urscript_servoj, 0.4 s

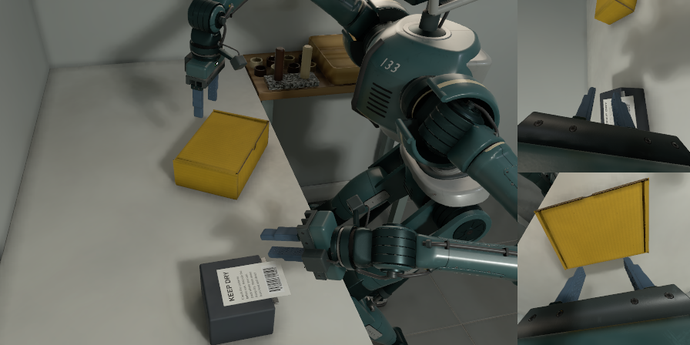R joints 125 7 -121 75 -52 79 79, 508 -28 168, 5 -3 -100, 42 91 -1, 70. L joints 115 116 -116 125 115 -34 -129, 404 378 124, 78 -48 -40, -35 20 -92, 30. Torso joints 255. Base. Camera 508 917 718, -11 -77 -62, -99 11 3
servoj([2.1887, 0.1233, -2.1135, 1.3008, -0.9031, 1.3741, 1.3734]) # right
rq_move(93) # right
servoj([2.0102, 2.0301, -2.0189, 2.1802, 2.0111, -0.5971, -2.2453]) # left
rq_move(185) # left
set_torso([0.255])
set_base([0.000, 0.000, 0.0000])

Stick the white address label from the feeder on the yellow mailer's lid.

servoj([2.2062, 2.3259, -2.0508, 1.9972, 2.3372, -0.9178, -2.7405]) # left
set_base([0.000, 0.000, 0.0001])
